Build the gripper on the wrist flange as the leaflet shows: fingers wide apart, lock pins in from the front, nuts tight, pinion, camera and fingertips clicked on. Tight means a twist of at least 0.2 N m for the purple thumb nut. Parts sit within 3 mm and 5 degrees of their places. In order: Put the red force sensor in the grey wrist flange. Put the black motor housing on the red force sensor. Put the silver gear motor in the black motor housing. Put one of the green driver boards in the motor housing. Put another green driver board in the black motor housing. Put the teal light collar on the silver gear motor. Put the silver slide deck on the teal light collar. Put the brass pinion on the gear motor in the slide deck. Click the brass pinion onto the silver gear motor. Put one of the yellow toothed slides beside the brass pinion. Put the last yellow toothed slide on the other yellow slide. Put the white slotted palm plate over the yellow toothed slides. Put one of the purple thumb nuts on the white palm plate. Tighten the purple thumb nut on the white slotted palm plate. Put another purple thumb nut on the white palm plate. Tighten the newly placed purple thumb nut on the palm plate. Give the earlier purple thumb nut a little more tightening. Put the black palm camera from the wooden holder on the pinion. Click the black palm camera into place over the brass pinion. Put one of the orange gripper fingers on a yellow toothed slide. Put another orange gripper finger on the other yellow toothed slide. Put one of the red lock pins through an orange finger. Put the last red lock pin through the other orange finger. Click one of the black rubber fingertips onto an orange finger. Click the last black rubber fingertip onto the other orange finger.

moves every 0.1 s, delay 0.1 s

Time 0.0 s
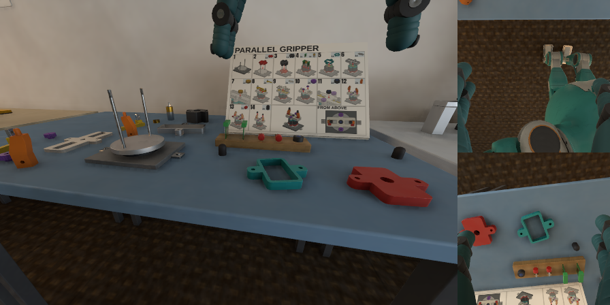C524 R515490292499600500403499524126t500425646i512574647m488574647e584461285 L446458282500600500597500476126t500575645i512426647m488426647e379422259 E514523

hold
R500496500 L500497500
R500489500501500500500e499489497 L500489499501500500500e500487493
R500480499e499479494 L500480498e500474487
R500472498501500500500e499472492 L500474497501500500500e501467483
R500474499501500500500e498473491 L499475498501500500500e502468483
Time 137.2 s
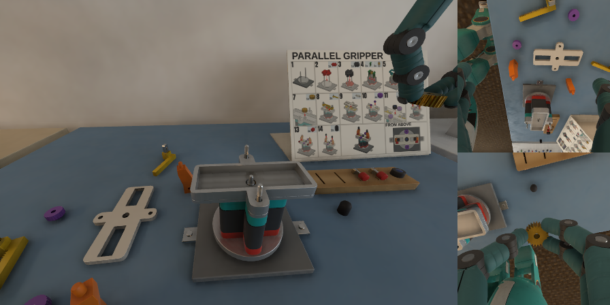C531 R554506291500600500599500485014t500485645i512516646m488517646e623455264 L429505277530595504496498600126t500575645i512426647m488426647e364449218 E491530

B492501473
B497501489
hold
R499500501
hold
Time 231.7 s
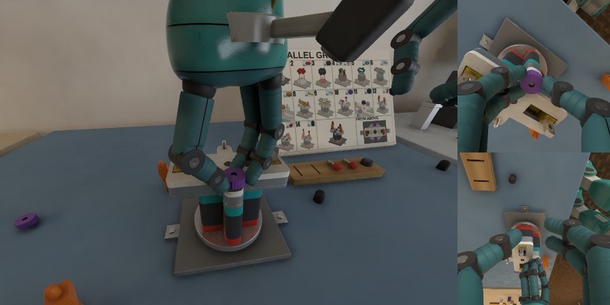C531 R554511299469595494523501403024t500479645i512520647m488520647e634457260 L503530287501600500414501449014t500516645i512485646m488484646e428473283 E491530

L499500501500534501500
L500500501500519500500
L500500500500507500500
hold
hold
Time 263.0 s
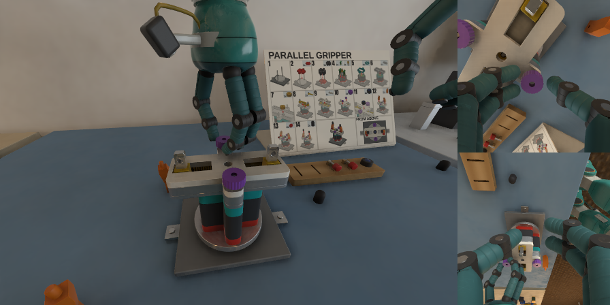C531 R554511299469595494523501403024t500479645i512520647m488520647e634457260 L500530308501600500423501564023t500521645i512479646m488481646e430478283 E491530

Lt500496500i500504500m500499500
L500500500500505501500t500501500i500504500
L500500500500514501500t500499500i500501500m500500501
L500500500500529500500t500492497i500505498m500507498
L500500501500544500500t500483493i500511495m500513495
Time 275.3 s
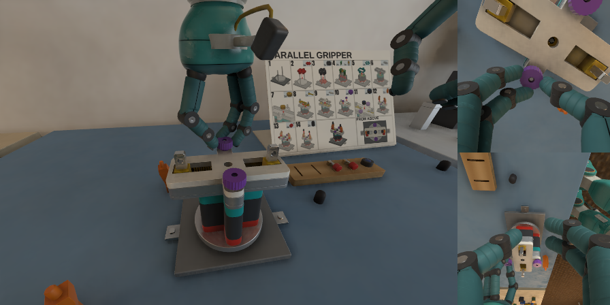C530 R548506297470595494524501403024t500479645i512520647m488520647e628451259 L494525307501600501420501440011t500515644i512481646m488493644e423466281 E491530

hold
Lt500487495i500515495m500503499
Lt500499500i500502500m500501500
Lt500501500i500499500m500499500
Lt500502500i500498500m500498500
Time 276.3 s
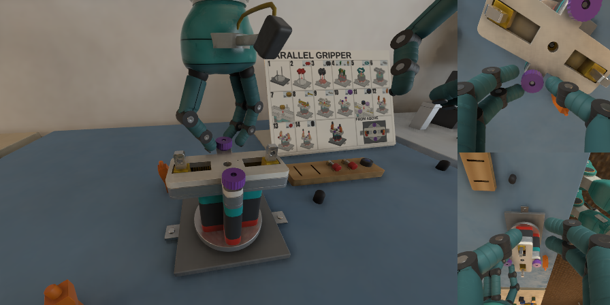C531 R554511299469595494523501403024t500479645i512520647m488520647e634457260 L500530307501600500419501441028t500523645i512476647m488479646e429472283 E491530

L500495500i500501500m500497501
L500489500m500501500
L499483500m500503500
L500483500500497500500m500502500
L500491500499490500500
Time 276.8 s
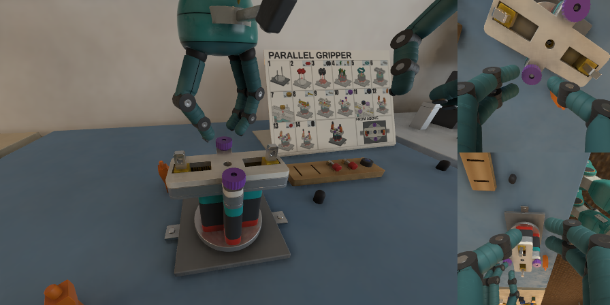C531 R554511299469595494523501403024t500479645i512520647m488520647e634457260 L500524307501600501420501439029t500523645i512477646m488477646e429468283 E491530

L500497501499478500500
L500500501500463499500
L500500500500452500500
L500500499500448500500
L500500500500447500500
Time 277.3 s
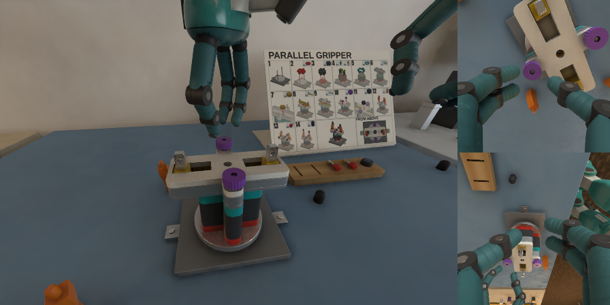C531 R554511299469595494523501403024t500479645i512520647m488520647e634457260 L500523307501600500479500402029t500523645i512477646m488477646e429468283 E491530

L500500500500447500500
L500500500500448500500
L500500500500448499500
L500500500500447499500
L500500500500447500500
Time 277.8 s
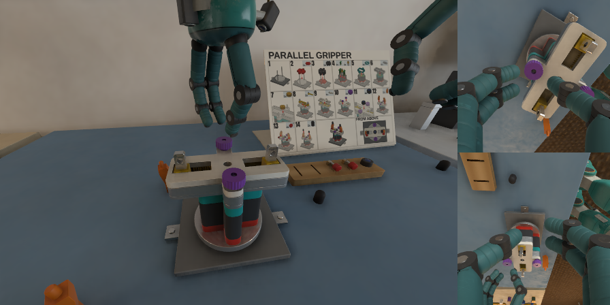C531 R554511299469595494523501403024t500479645i512520647m488520647e634457260 L500523307501600500570499429029t500523645i512477646m488477646e429467283 E491530

L500500500499448500500
L500500500499448500500
L500500500500447500500
L500500500500447500500
L500500500500448499500
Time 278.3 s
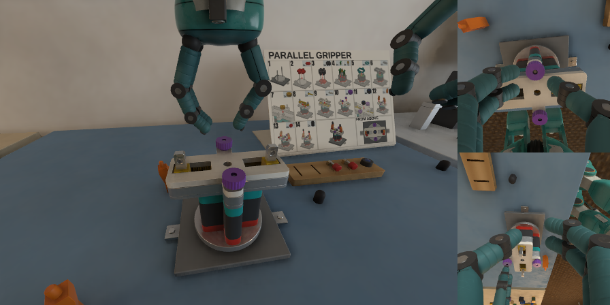C531 R554511299469595494523501403024t500479645i512520647m488520647e634457260 L500523307501600500598499520029t500523645i512477646m488477646e429467283 E491530

L500500500500448499500
L500500500500451500500
L500500500500459500500
L500500500500472500500
L500500500499487500500
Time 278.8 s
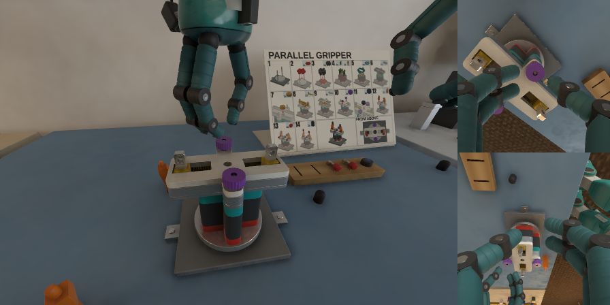C531 R554511299469595494523501403024t500479645i512520647m488520647e634457260 L500523307501600501554499584029t500523645i512477646m488477646e429466283 E491530

hold
L500500500500500500500
hold
hold
hold
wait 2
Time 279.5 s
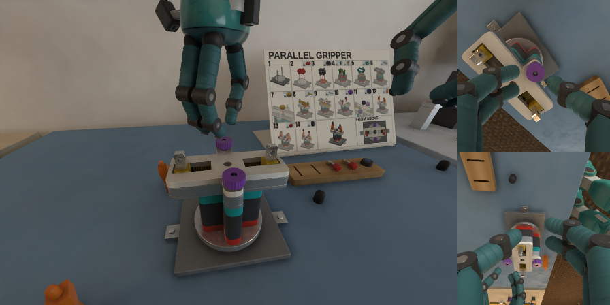C531 R554511299469595494523501403024t500479645i512520647m488520647e634457260 L500523307501600500552499586029t500523645i512477646m488477646e429467283 E491530

hold
L502500491t500503500i500498500m500498500
L504500482
L505500474
L506500470
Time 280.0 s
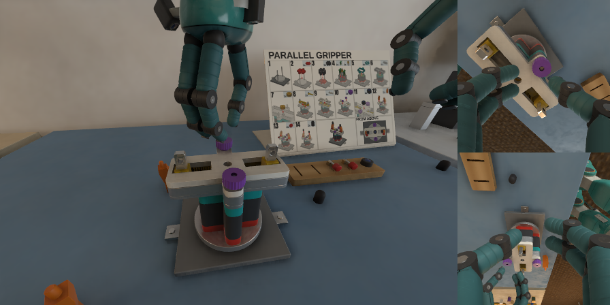C531 R554511299469595494523501403024t500479645i512520647m488520647e634457260 L501523302501600500552499585033t500526645i512476647m488475646e428466283 E491530

L506501469
L505503471
L504509479
L502515489
L501515495
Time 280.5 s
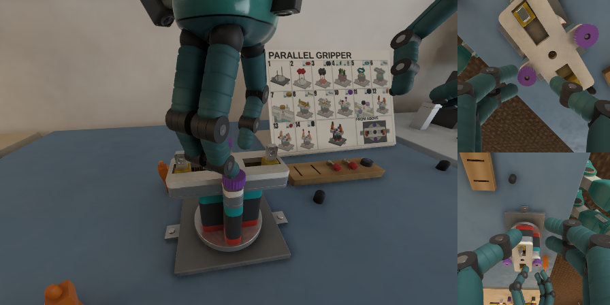C531 R554511299469595494523501403024t500479645i512520647m488520647e634457260 L504526288501600500552499585034t500526645i512475647m488475646e429468283 E491530

L501511499
hold
L500502500
hold
hold
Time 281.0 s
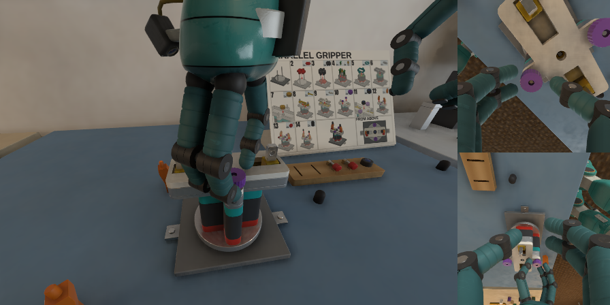C531 R554511299469595494523501403024t500479645i512520647m488520647e634457260 L504530287501600500552500585034t500526645i512475647m488475646e429470283 E491530

hold
hold
hold
L500500500500493500500i500501500
L499500501500485500500t500496499i500504499m500503499
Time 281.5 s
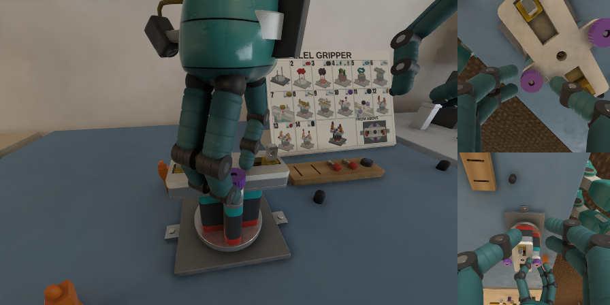C531 R554511299469595494523501403024t500479645i512520647m488520647e634457260 L504530287501600500551500586034t500526645i512475647m488475646e429470283 E491530

L499501501500472500500t500498500i500502500m500502500
L499500500500459500500t500496499i500503499m500503499
L499500500500453500500t500500501i500500501m500500501
L499500500500454500500t500497500i500503500m500502500
L499500500500461500500t500502501i500499501m500499501
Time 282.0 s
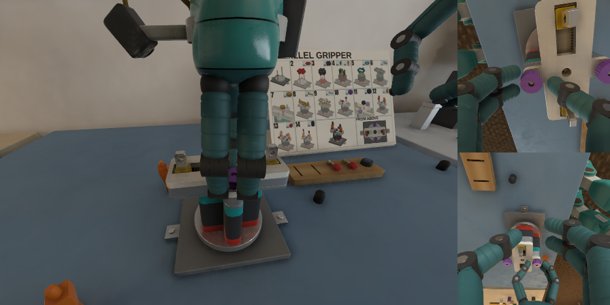C531 R554511299469595494523501403024t500479645i512520647m488520647e634457260 L503530288501600500487500599029t500523645i512478646m488477646e429471283 E491530

L500500499500470500500t500501500i500499500
L500500499500483500500m500499500
L500500500500494500500
hold
Lt500497500i500504500m500504500
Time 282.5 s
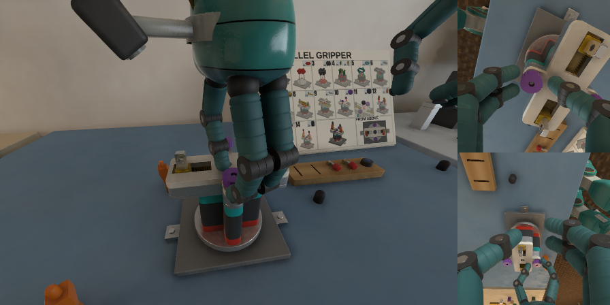C531 R554511299469595494523501403024t500479645i512520647m488520647e634457260 L503530287500600500451500587030t500524645i512477647m488477646e429471283 E491530

Lt500489500i500511500m500511500
Lt500494499i500505499m500505499
Lt500499500i500502500m500502500
Lt500496499i500505499m500505499
Lt500485495i500513496m500513496
